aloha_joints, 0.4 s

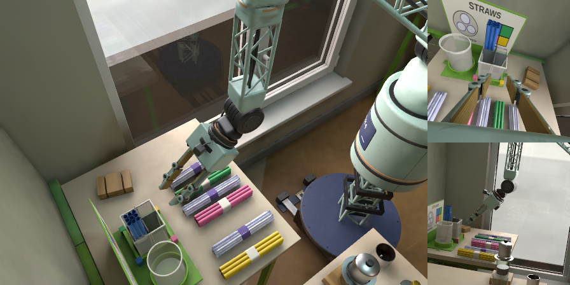R joints -26 50 127 -11 -41 -12, 752 393 918, 55 41 -73, 71 -69 16, 50. Torso joints 220. Base. Camera 517 858 1802, 13 -60 -79, -98 -20 -1
[-0.446, 0.873, 2.224, -0.196, -0.713, -0.217, 0.28, 0.220, 0.000, 0.000, 0.000]

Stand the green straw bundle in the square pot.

[-0.452, 0.846, 2.070, -0.098, -0.197, -0.287, 0.28, 0.220, 0.000, 0.000, 0.000]
